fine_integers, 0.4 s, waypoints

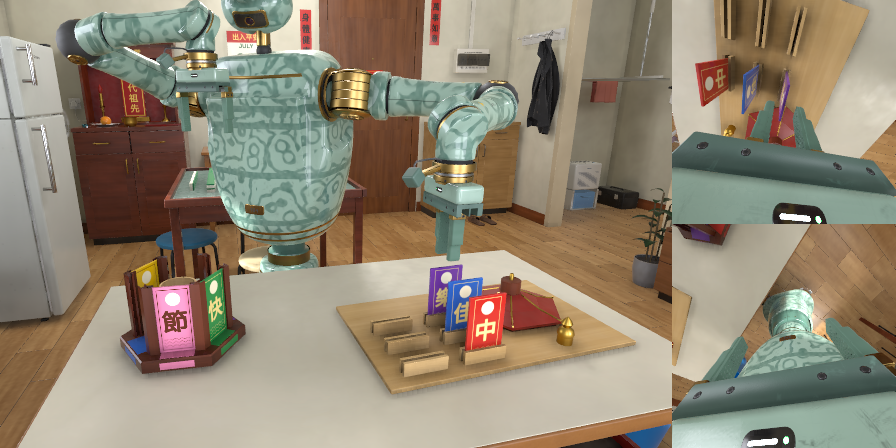R 285 -18 336, 0 0 -100, 0 -100 0, 110. L 327 536 146, 1 -1 -100, -73 -69 0, 28. Base. Camera 1059 694 403, -86 -43 -28, -45 89 0
28466,-1759,33596,31415,-3,-13,11000,32676,53630,14647,28785,-12391,146,2802,0,0,0

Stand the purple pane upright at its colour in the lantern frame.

28489,-1779,33583,31415,-1,-8,11000,32719,53738,10016,28766,-12415,125,2802,-1,1,3
